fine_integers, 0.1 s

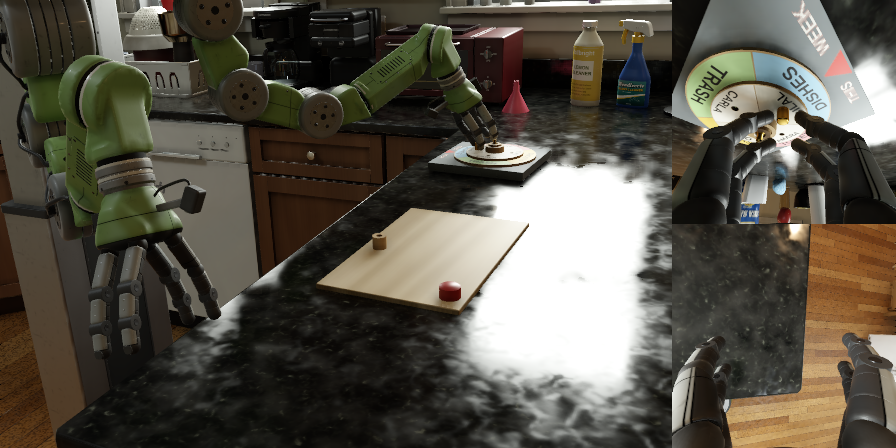R 431 -443 117, 30 -22 -93, 5 -97 24, 126, tips 18 -74 147, 18 74 147, -18 74 147, -18 -74 147. L 495 639 60, 37 29 -88, -63 77 -1, 22, tips 18 19 147, 18 -19 147, -18 -16 147, -18 17 147. Base. Camera 917 -981 483, -42 84 -35, 90 43 -5
43141,-44318,11675,28698,1308,4388,12610,1842,-7384,14667,1842,7368,14672,-1842,7367,14672,-1842,-7367,14673,49533,63918,6016,-9030,25138,2149,2200,1803,1885,14671,1842,-1914,14656,-1842,-1634,14652,-1842,1678,14661,0,0,0

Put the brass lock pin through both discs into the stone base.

43145,-44335,11660,28706,1307,4383,12610,1842,-7381,14669,1842,7362,14675,-1842,7362,14675,-1842,-7362,14675,49596,63776,7403,-9023,25141,2147,3297,1803,2454,14669,1842,-2459,14658,-1842,-2734,14652,-1842,2471,14615,7,1,0
